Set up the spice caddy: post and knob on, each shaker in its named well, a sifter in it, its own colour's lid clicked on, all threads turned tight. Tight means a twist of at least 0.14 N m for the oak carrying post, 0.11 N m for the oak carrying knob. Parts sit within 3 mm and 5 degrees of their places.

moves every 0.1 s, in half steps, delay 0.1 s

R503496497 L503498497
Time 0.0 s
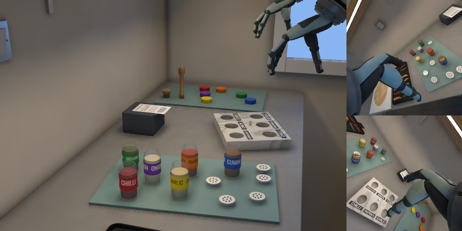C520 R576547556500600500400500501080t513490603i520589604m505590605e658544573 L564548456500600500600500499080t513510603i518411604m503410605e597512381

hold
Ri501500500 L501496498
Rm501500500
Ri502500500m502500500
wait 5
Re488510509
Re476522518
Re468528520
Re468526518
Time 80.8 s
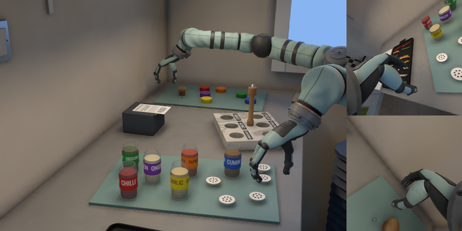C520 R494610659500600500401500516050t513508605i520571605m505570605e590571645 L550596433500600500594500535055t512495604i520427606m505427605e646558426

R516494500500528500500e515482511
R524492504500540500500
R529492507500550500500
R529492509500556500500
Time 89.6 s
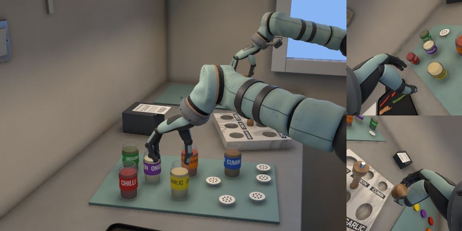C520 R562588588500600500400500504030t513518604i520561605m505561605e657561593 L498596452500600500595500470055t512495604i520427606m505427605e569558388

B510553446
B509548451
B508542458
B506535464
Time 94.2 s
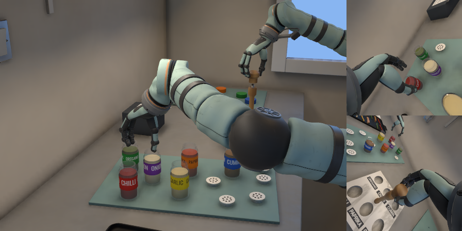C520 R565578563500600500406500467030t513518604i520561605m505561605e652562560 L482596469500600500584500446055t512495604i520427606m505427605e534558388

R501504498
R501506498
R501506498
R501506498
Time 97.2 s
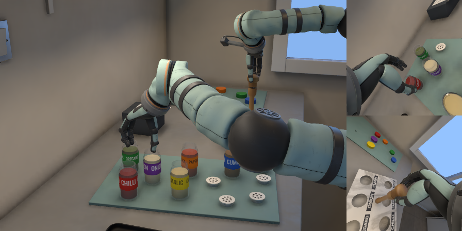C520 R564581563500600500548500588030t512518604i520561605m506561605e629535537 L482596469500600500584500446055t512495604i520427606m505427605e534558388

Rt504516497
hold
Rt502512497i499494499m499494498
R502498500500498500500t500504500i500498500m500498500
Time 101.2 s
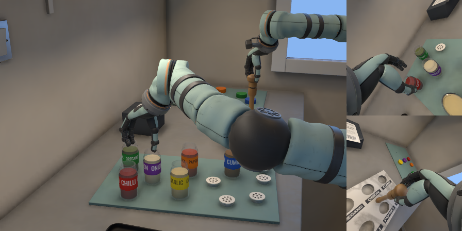C520 R565581563500600499479501598030t512518604i520561605m505561605e644545552 L482596469500600500584500446055t512495604i520427606m505427605e534558388

R504498499501604498500e411458417
R502496500504564499500
hold
R506496499500504500500
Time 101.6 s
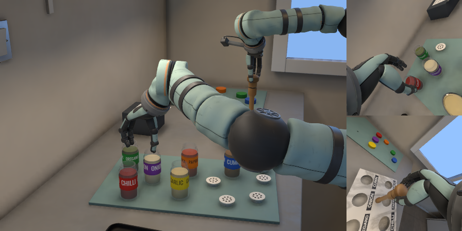C520 R564581563500600500547500588030t512518604i520561605m505561605e629535538 L482597469500600500584500446055t512495604i520427606m505427605e534558388

R506496499
hold
Rt501511497i499494499m500493498
Rt500504500i500498500m500498500
R504496499502498500500t500499500i500501500m500501500
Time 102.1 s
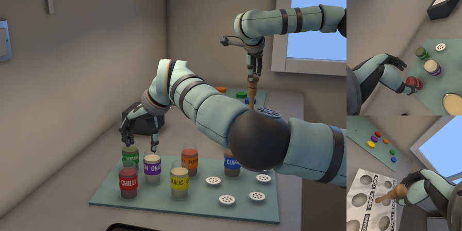C520 R564581563500600500548500588031t512518604i520561605m506561605e629535537 L482596469500600500584500446055t512495604i520427606m505427605e534558388

Rt500499500i500501500m500501500
R504498499500490500500t500499500i500502500m500502500
R502498500498452500500t500498500i500502500m500502500
R502498500498412500500i500502500m500502500
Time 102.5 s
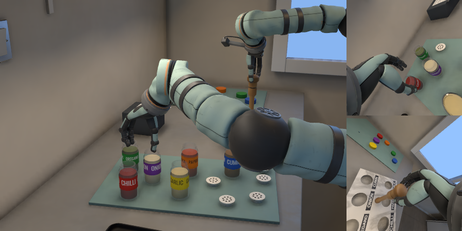C520 R564581563501600500540500592035t513516605i521563605m506563606e630535538 L482596469500600500584500446055t512495604i520427606m505427605e534558388

R504496499500394502500
R504496501500390502500
R504496499500390500500t500499500i500499500
R502496500498390500500
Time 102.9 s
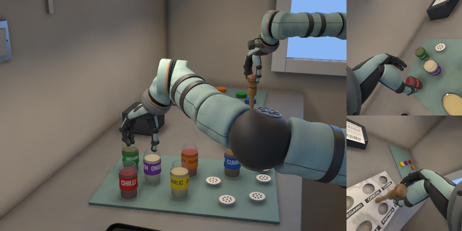C520 R565581563501600500462500593037t512515605i521565605m506565606e646543552 L482596469500600500584500446055t512495604i520427606m505427605e534558388

R502498500498390500500i499500500
R502498500498390500500
R502498500498390500500e518536514
R502498500498390500500
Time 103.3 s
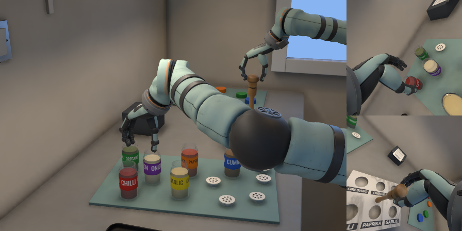C520 R565581563501600501406501534038t512514605i520564605m506565606e658553559 L482596469500600500584500446055t512495604i520427606m505427605e534558388

R502498500498390500500
R500498498498390500500
R500498498498390500500
R501498496499398502500
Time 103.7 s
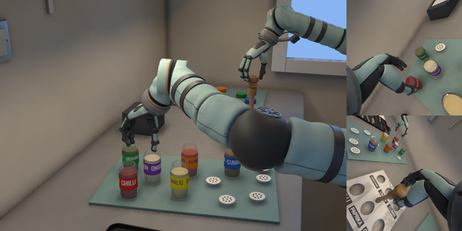C520 R565581563500600500412501453038t512514605i520565605m506565606e653560560 L482596469500600500584500446055t512495604i520427606m505427605e534558388

R501498496500436502500
R501496496502476500500
hold
hold
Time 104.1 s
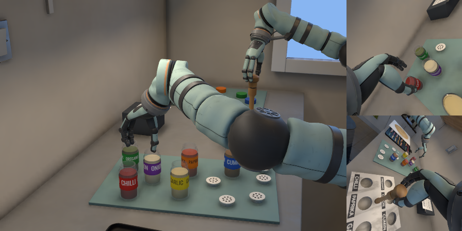C520 R564581563499600500437499423038t512514605i520565605m506565606e641562556 L482596469500600500584500446055t512495604i520427606m505427605e534558388

R504498499500504500500t500503500i500497500m500497500
R502500500500512500500t500505500i500495500m500494500e499516502
R501500498500550498500t500505500
R501498498500590498500t500502500i500495500m500498500
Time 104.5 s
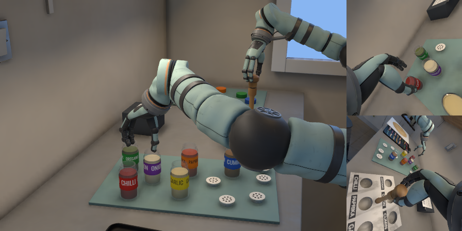C520 R564581563500600500430500429033t512516605i520562605m506562606e641563557 L482596469500600500584500446055t512495604i520427606m505427605e534558388

R506496499502606500500t501505499i500499500m500498499
R506496499500610502500t502512498i500497499m500495498
R501498498500610502500t502517496i499493498m499491497
R501498498500610502500i499492498
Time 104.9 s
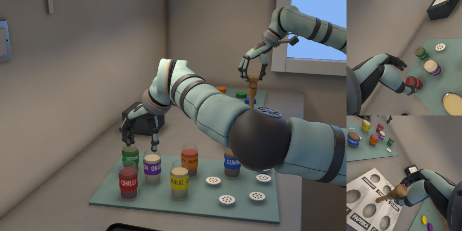C520 R565581563501600500400501500031t512518604i520562605m506562606e656560561 L482596469500600500584500446055t512495604i520427606m505427605e534558388

R501498498500612502500t502516496i499491498m499490497
R501498498500612500500
R502496500500612500500
R502498500502610500500
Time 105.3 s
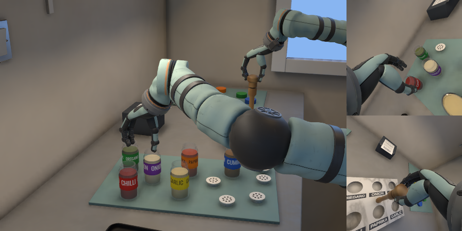C520 R565582563500600499433501574030t512519604i520561605m505562605e655552558 L482596469500600500584500446055t512495604i520427606m505427605e534558388

R501498498502610500500
R502498500501612498500e416446437
R504498499501612498500
R504498499503604497500e411460417
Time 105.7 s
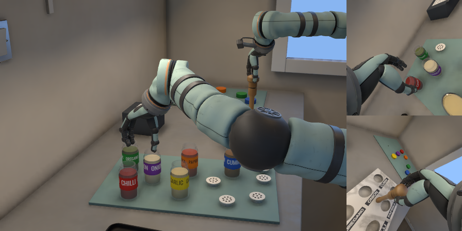C520 R564582563500600498511501599030t513518604i520561605m505561605e640541548 L482596469500600500584500446055t512495604i520427606m505427605e534558388

R504496499504564499500
hold
R504496499500504500500
hold
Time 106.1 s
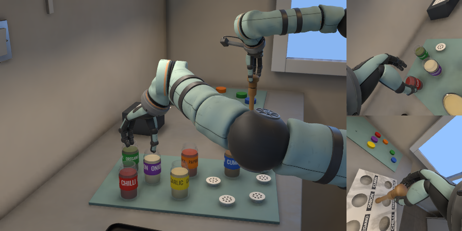C520 R564582563500600500548500588030t513518604i520561605m505561605e629535537 L482596469500600500584500446055t512495604i520427606m505427605e534558388

R504496499
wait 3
R506496499
hold
hold
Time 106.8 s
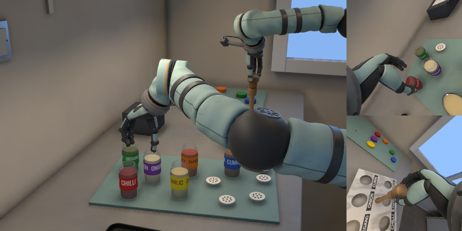C520 R564582563500600500548500588030t513518604i521561605m505561605e629535537 L482596469500600500584500446055t512495604i520427606m505427605e534558388

R504496499500498500500t500512497i499494499m500493498
Rt500504500i500498500m500498500
R504496499500498500500t500499500i500501500m500501500
R504496499500490500500t500499500i500501500m500501500
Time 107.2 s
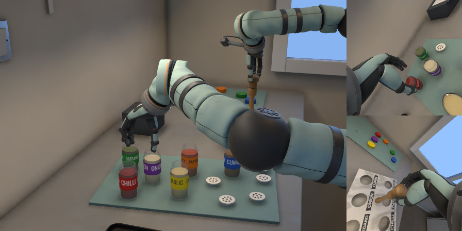C520 R564581563501600500547500588031t513518604i521561605m505561605e629535537 L482596469500600500584500446055t512495604i520427606m505427605e534558388

R504498499500452500500t500499500i500502500m500502500
R504498499500412500500t500499500i500502500m500502500
R504498499500394502500t500499500
R504496501499390502500
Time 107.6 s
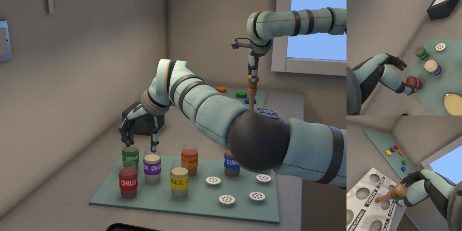C520 R565582563501600500503500600035t514516605i521564605m505564606e637538545 L482596469500600500584500446055t512495604i520427606m505427605e534558388

R504496501498390500500
R502496500500390500500t500499500e566546539
R501498498500390500500
R501498498498390500500
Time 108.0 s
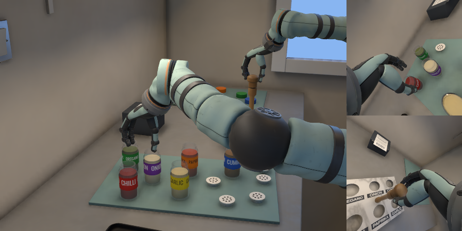C520 R565581563501600501428500569037t513515604i521564605m505564606e654548556 L482596469500600500584500446055t512495604i520427606m505427605e534558388

R502496500498390500500t499499500
R502498500498390500500
R502498500498390500500
R500498500498390500500
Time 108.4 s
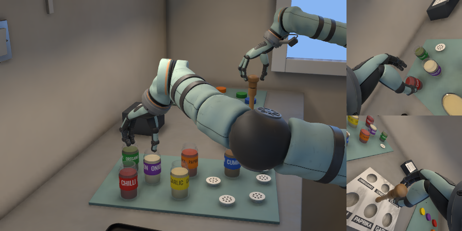C520 R565581563501600501400501494038t513514604i521565605m505565606e659556560 L482596469500600500584500446055t512495604i520427606m505427605e534558388

R500498498498388500500
R501498496498396500500
R501498496500436502500
R501498496502478501500i499500500
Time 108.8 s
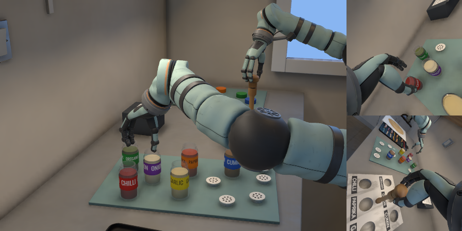C520 R565581563500600499429499430038t513514604i521565605m505565606e644562558 L482596469500600500584500446055t512495604i520427606m505427605e534558388

hold
hold
hold
hold
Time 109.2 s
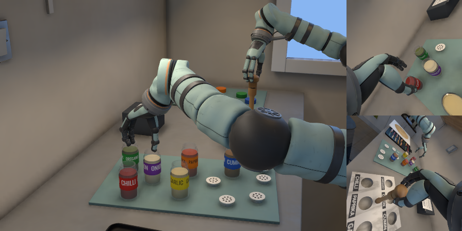C520 R565581563499600500436499423038t513514604i520565605m505565606e641562557 L482596469500600500584500446055t512495604i520427606m505427605e534558388

hold
R501498496
hold
hold
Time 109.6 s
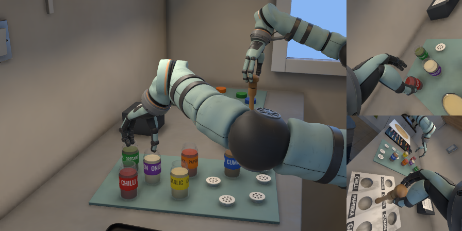C520 R564582563499600500436500423038t513514604i520565605m505565606e641562557 L482596469500600500584500446055t512495604i520427606m505427605e534558388

hold
R502496500500502498500t500505500i500495500m500494500
R502496500500510498500e493512498
R501496498500548500500t500505500
R504496499502590500500t500501500i501500500m500499499
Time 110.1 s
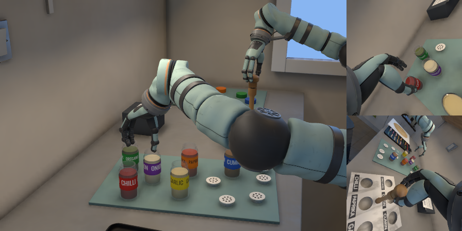C520 R564581563500600500434500425033t513516605i520562605m505561606e641563557 L482596469500600500584500446055t512495604i520427606m505427605e534558388

R506496499500608502500t501508499i500498500m500497499
R504498499500610502500t502514497i499495499m500493498
R501498498500610502500t502517496i499492498m500491497
R501498498500610502500m500490497
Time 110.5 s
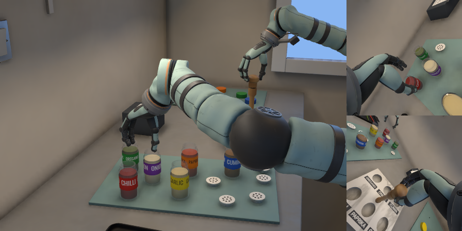C520 R565581563501600500401501490031t512518605i520562605m505562606e656560561 L482596469500600500584500446055t512495604i520427606m505427605e534558388

R501498498500610500500t502516496i499491498m500489496
R500498498500612500500m500490497
R500498498500612502500
R501498498502612500500
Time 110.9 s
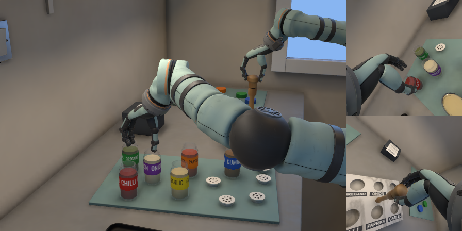C520 R565582563501600500419501559030t512518604i520561605m505561605e655552558 L482596469500600500584500446055t512495604i520427606m505427605e534558388

R501498498502612500500
R501498498502612500500e412444436
R502498500501610498500
R502498500501604498500
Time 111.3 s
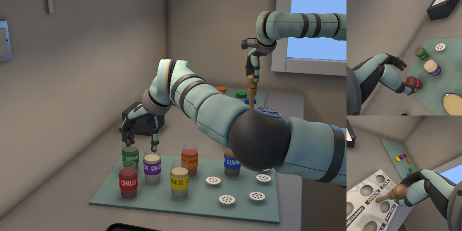C520 R564582563500600499490501599030t512518604i520561605m505561605e640541548 L482596469500600500584500446055t512495604i520427606m505427605e534558388

R501496498502566500500
hold
hold
hold
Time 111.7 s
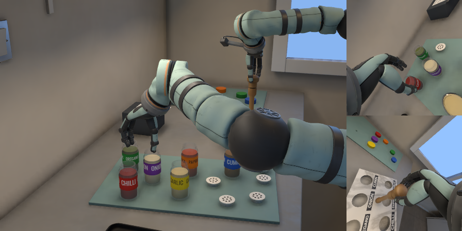C520 R564582563500600500548500588030t512518604i520561605m505561605e629536538 L482596469500600500584500446055t512495604i520427606m505427605e534558388

hold
hold
R504496499t503516496
hold
hold
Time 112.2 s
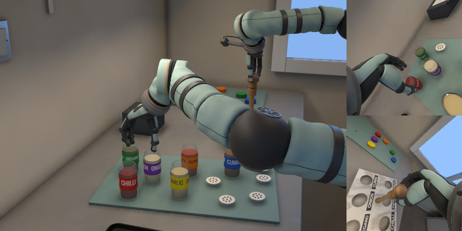C520 R564582563500600500548500588030t512518604i520561605m505561605e629536538 L482596469500600500584500446055t512495604i520427606m505427605e534558388

Rt501508499i499496500m500495499e492498492
R502496500500498500500t499500500i500499500m500500501
Rt499499500i500501500m500501500e492500494
R504498499500490500500t500499500i500502500m500502500
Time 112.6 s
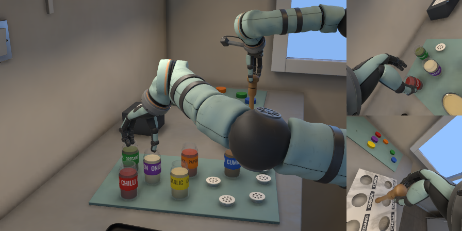C520 R564581563500600500547500588031t513517604i520561605m505561606e629535537 L482596469500600500584500446055t512495604i520427606m505427605e534558388

R504498499500452500500t500498500i500502500m500502499
R502498500500412500500i500502500m500502500
R504496499500394502500
R504496501499390502500m500501500
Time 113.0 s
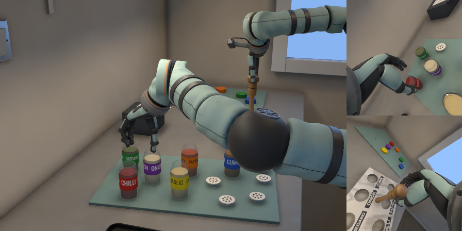C520 R564582563501600500523500597035t513515605i520563605m505563606e637537544 L482596469500600500584500446055t512495604i520427606m505427605e534558388

R504496501498390500500
R502496500500390500500
R502496500500390502500
R502498500498390500500
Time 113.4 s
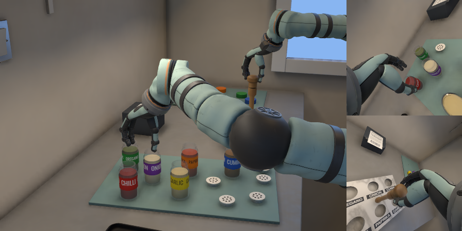C520 R565581563501600501435500576037t513514605i520564605m505565606e653547556 L482596469500600500584500446055t512495604i520427606m505427605e534558388

R502498500498390500500
R502498500498390500500
R502498500498390500500
R500498500498390500500
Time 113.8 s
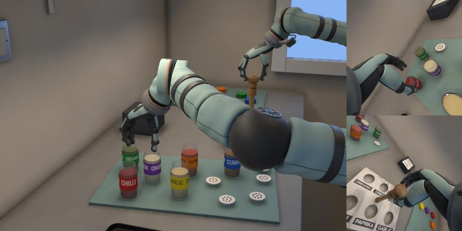C520 R565581563501600501401501514037t513514605i520564605m505565606e659556560 L482596469500600500584500446055t512495604i520427606m505427605e534558388

R500498498498390500500
R501498496500398500500
R501498496500436502500
R501496496500476500500
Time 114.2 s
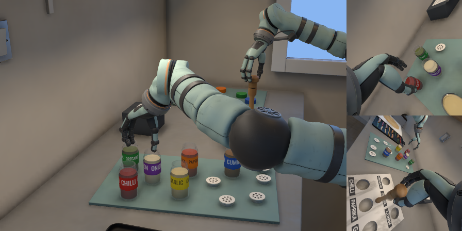C520 R565581563500600500423500436037t513514605i520564605m505565606e644561557 L482596469500600500584500446055t512495604i520427606m505427605e534558388

hold
hold
R503500497502504500500t500503500i500497500m500497500e494512500
R501500498502512500500t500505500i500495500m500494500e499518502
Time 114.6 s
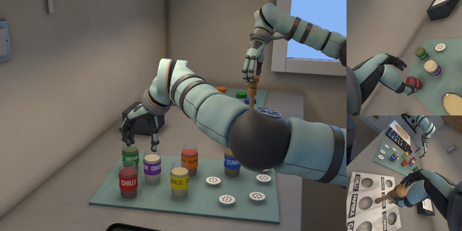C520 R565581563500600500437499423037t513514605i520564605m505565606e640561556 L482596469500600500584500446055t512495604i520427606m505427605e534558388

R501500498500550500500t500505500
R503496497500590500500t500501500i499500500m500499500
R506496499500606500500t501508499i499498500m500498499
R503496497500610502500t502514497i499495499m500495498
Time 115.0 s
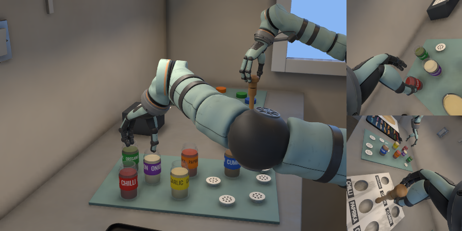C520 R564582563501600500413501451033t512516605i521561605m505561606e650563560 L482596469500600500584500446055t512495604i520427606m505427605e534558388

R501498498500610502500t503517496i499492498m500491497
R501498498500610502500t502515496i499491498
R501498498500612500500t502516496i499490498m500490497
R501498498500612500500
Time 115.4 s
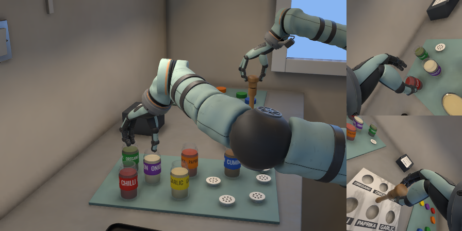C520 R565582563501600500405501531030t512519604i520562605m505562605e658557560 L482596469500600500584500446055t512495604i520427606m505427605e534558388

R501498498500610500500
R501498498502610500500
R501498498502612500500
R501498498502612500500e416444437
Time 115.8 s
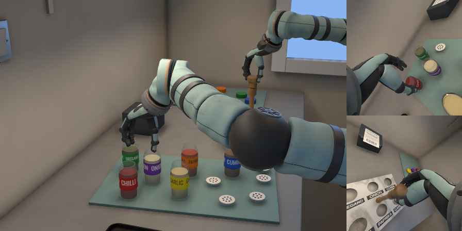C520 R565582563500600499459501591030t512518604i521561605m505562605e648548555 L482596469500600500584500446055t512495604i520427606m505427605e534558388

R502498500501612498500
R502498500501604498500e411460417
R502496500502564500500
R504496499502524500500
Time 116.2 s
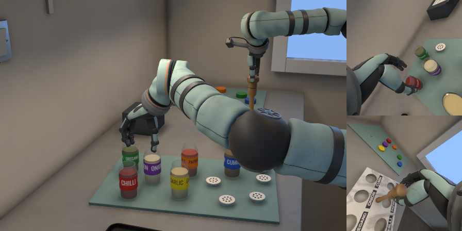C520 R564582563500600499530501595030t512518604i521561605m505561605e631536540 L482596469500600500584500446055t512495604i520427606m505427605e534558388

hold
hold
R504496499502498500500t502513498i499493499m500493498
Rt501504500i500498500m500498500
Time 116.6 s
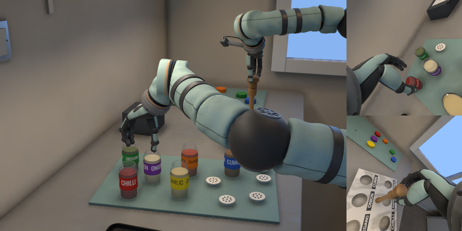C520 R564582563500600500548500588030t512518604i521561605m505561605e628535537 L482596469500600500584500446055t512495604i520427606m505427605e534558388

R504498499500498500500t500499500i500501500m500501500
R504498499498490500500i500501500m500502500
R504498499498452500500t499499500i500502500m500502500
R502498500500412500500t500498500i500502500m500502500
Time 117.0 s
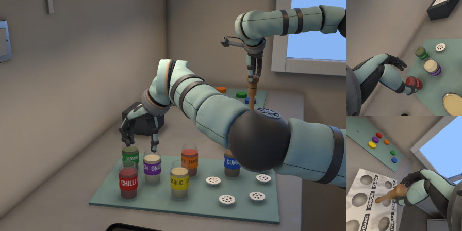C520 R565582563500600500545500589033t513516605i521563606m505563606e630535538 L482596469500600500584500446055t512495604i520427606m505427605e534558388

R504496499500394502500m500502500
R504496499500390502500
R504496499500390500500
R502498500500390500500
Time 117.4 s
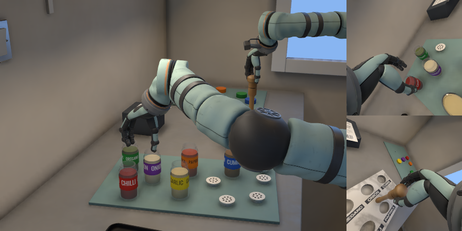C520 R564582563500600500483500598037t512515605i521564606m506565606e646543552 L482596469500600500584500446055t512495604i520427606m505427605e534558388

R502498500498390500500i499500500m500499500
R502498500498390500500e538538521
R502498500498390500500
R502496500498390500500
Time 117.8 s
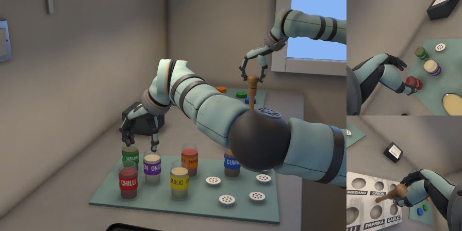C520 R565582563501600501410500544037t513515605i520565606m506565606e658553559 L482596469500600500584500446055t512495604i520427606m505427605e534558388

R500498500496390501500
R500498500498390500500
R500500498500390500500
R501498496500396500500
